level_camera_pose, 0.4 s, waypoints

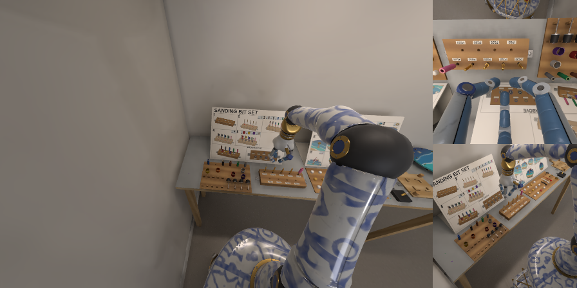R 299 568 443, 0 100 -3, -81 2 58, 21, tips 0 -18 146, 16 9 146, -16 9 146. Base. Camera 1541, 0 72 69, 100 0 0
R575642361500600497419502558021t500500500i500500500m500500500 B500500500

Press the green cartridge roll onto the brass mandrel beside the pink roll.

R536650369499600500418500557021t500501500
